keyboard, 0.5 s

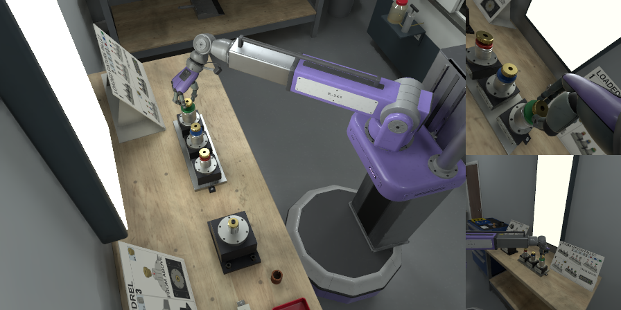R -171 1073 1001, 0 100 0, -77 0 -64, 28, tips 16 24 122, 24 66 123, 6 68 122, -8 30 72, -17 30 63. Base. Camera 2092, 0 82 58, 100 0 0

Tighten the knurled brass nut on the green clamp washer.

> a1 f1 w2 e60 x14 thumb 0 -14 5 index 1 7 1 middle 1 7 3 ring 0 -1 -6 little 0 1 -4
